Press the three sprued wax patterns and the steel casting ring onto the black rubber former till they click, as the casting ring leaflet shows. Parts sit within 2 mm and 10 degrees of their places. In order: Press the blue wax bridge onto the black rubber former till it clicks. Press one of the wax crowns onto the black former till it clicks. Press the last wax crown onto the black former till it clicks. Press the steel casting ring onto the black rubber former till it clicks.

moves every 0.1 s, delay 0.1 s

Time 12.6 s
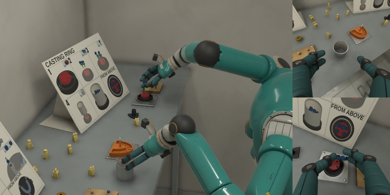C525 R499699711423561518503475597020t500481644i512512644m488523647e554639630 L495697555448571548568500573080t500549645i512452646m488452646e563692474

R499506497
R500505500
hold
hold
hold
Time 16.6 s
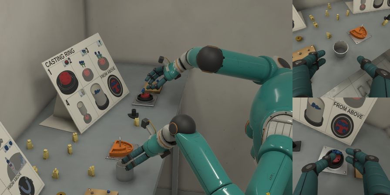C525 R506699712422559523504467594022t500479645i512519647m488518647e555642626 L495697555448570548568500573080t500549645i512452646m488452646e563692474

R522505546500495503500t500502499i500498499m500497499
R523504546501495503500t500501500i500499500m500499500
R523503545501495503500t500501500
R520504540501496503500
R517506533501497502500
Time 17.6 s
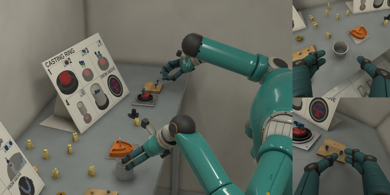C525 R523704745417553515495466594015t500484645i512516647m488516647e546645672 L495697556448570548568500573080t500549645i512452646m488452646e563692474

hold
hold
R494504500
R488509501501499500500
R485511502
R487509502501499500500
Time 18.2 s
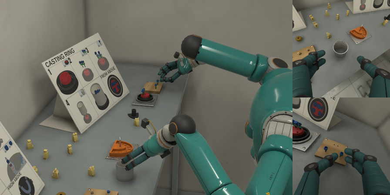C525 R519707746417553515494465594015t500484645i512516647m488516647e545646672 L495697556448571548568500573080t500549645i512452646m488452646e563692474

R491507501
R494504501
R496502501
Rt500503500i500496500m500496500
R500501500500499500500t500504500i500495500m500495500
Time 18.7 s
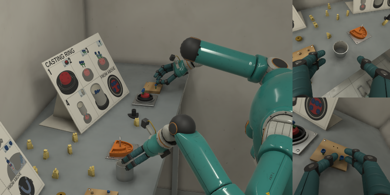C525 R515709746417553514494465593015t500484645i512516647m488516647e544649672 L495697556448571548568500573080t500549645i512452646m488452646e563692474

R500500500501499500500t500504500i500495500m500495500
R500500500502499500500t500504501i500495500m500495500
R500500499502499500500t500504500i500495500m500495500
Rt500499500i500495500m500499500
Rt500502499i500499500m500497499
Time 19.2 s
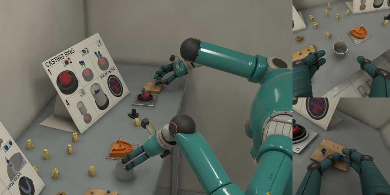C525 R515709746416553514492462592005t500488646i512508647m488511648e544649672 L495697556448571548568500573080t500549645i512452646m488452646e563692474

Rt500505498i500498499m500495498
Rt500508497i500497498m500494497
hold
R500499501m500493497
Rm500492497
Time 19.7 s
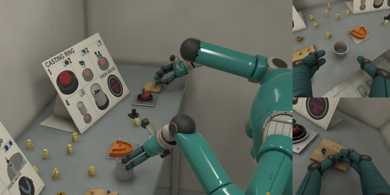C525 R515709746416553514492462592001t500490645i512505645m488512647e544650672 L495697556448571548568500573080t500549645i512452646m488452646e563692474

R500497500t500504499
R500495500
R500491500
R500488500
R500486499
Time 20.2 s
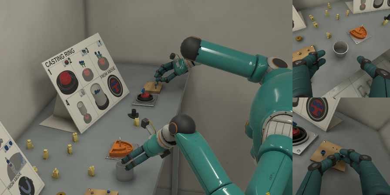C525 R515706746416553514492462592001t500490645i512504645m488511647e545648671 L495697556448571548568500573080t500549645i512452646m488452646e563692474

R499486497
R497488489
R494491480
R490494470501500500500
R488496464502501500500
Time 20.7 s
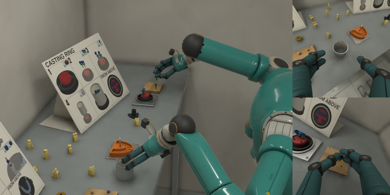C525 R514700740416553514492462592001t500490645i512504645m488511647e546643665 L495697556448571548568500573080t500549645i512452646m488452646e563692474

R487498460502502500500
R487500458501502500500
R487500458501502500500
R488500459501502500500
R489500462501501500500
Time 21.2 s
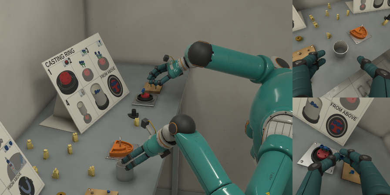C525 R506699718417552519495460591001t500490645i512504645m488511647e549643640 L495697556448571548568500573080t500549645i512452646m488452646e563692474

R490500468501501500500
R492501476501501500500
R495503484501501499500
R497505492
R499506497500500500500
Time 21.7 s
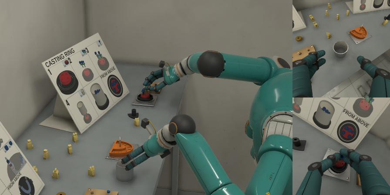C525 R502700705417552522497458591001t500490645i512504645m488511647e556646622 L495697555448571548568500573080t500549645i512452646m488452646e563692474

R500505499
R500502500
hold
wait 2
R500500500499501501500
R499501501497501502500
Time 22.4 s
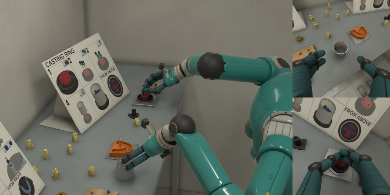C525 R502702705417552522497458591001t500490645i512504645m488511647e556647622 L495697556448571548568500573080t500549645i512452646m488452646e563692474

R499501501497501502500
R500501500498501502500
R500501500
hold
hold
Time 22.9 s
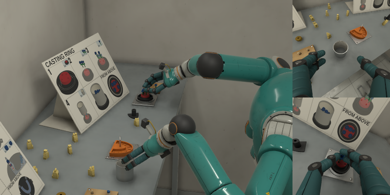C525 R502702705416550521500461592001t500490645i512504645m488511647e555647623 L495697556448571548568500573080t500549645i512452646m488452646e563692474

hold
R501501500
R501502500499501501500
R501503500
R501504500
R500504500
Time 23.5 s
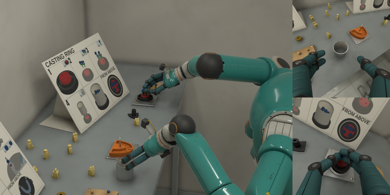C525 R502703705416549521501462592001t500490645i512504645m488511647e555647623 L495697556448571548568500573080t500549645i512452646m488452646e563692474

R500505500
R500505500
R500505500
R500504500
hold
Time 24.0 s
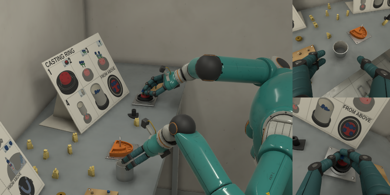C525 R502705705416549522502462592001t500490645i512504645m488511647e554649623 L495697556448570548568500573080t500549645i512452646m488452646e563692474

hold
Rt500502499m500496499
Rt500499500m500499500
Rt500498500i500502500m500501500
Rt500497500i500503500m500502499
hold
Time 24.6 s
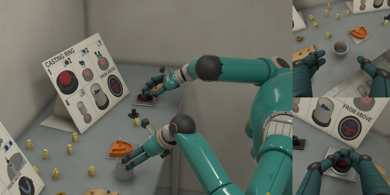C525 R502706705416549522501462592004t500488645i512505645m488513647e554649623 L495697556448571548568500573080t500549645i512452646m488452646e563692474

Rm500501500
R503498499
R508495498i500503500m500499500
R512489498t500497500i500507501m500502500
R511482500500499500500i500507501
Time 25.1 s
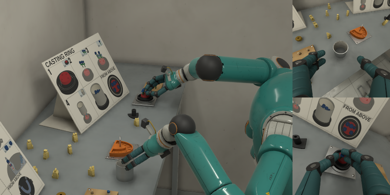C525 R505703704416549522501462592008t500486645i512509645m488514647e555648622 L495697556448571548568500573080t500549645i512452646m488452646e563692474

R510484506500495500500t500497500i500506501
R508492514500489499500
R507499521499485499500m500500499
R507501524499483499500
R508502525499482499500
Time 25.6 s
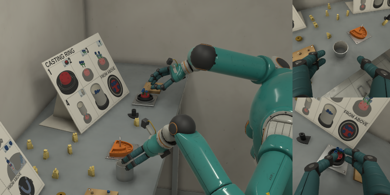C525 R509699710414550507485462592015t500484645i512515646m488516647e551643634 L495697556448570548568500573080t500549645i512452646m488452646e563692474

R508502525499482500500
R508502526499482500500
R508502526500482499500e499499557
R508502525500482499500e505494555
R508501525499482499500e509494553
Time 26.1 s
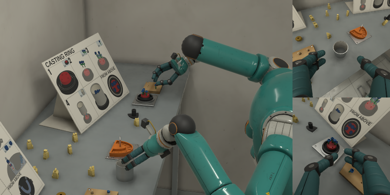C525 R514701723418552478455464582015t500484645i512515646m488516646e545644665 L495697556448570548568500573080t500549645i512452646m488452646e563692474

R507502525499483499500e512497551
R507502524499483500500e514499548
R507503521500485500500e515499541
R506503518500489499500e515498534
R504505514500494499500e513498526
